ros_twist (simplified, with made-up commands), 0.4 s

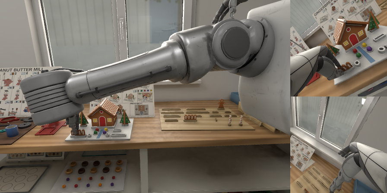R 539 -54 1395, 17 28 -94, 98 4 19, 104, tips 9 -10 133, 25 112 135, 7 113 135, -11 113 131. L 501 700 895, 9 -2 -100, -99 11 -9, 0, tips 17 -40 134, 17 -61 135, 7 -49 68, -11 -47 60. Base. Camera -309 477 1281, 95 -15 -27, -16 -99 -2

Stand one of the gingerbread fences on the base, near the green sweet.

right_twist: {linear: {x: 0.000, y: 0.000, z: 0.000}, angular: {x: 0.00, y: 0.00, z: 0.00}}
right_gripper: {position: 0.104}
right_thumb: {thumb_x: 0.000, thumb_y: 0.000, thumb_z: 0.000}
right_index: {index_x: 0.000, index_y: 0.000, index_z: 0.000}
right_middle: {middle_x: 0.000, middle_y: 0.000, middle_z: 0.000}
right_ring: {ring_x: 0.000, ring_y: 0.000, ring_z: 0.000}
left_twist: {linear: {x: -0.001, y: 0.001, z: 0.004}, angular: {x: 0.00, y: 0.00, z: 0.00}}
left_gripper: {position: 0.007}
left_thumb: {thumb_x: -0.003, thumb_y: 0.021, thumb_z: -0.001}
left_index: {index_x: -0.003, index_y: -0.021, index_z: 0.000}
left_middle: {middle_x: 0.000, middle_y: -0.001, middle_z: 0.002}
left_ring: {ring_x: 0.000, ring_y: 0.003, ring_z: 0.006}
cmd_vel: {linear: {x: 0.000, y: 0.000}, angular: {z: 0.000}}
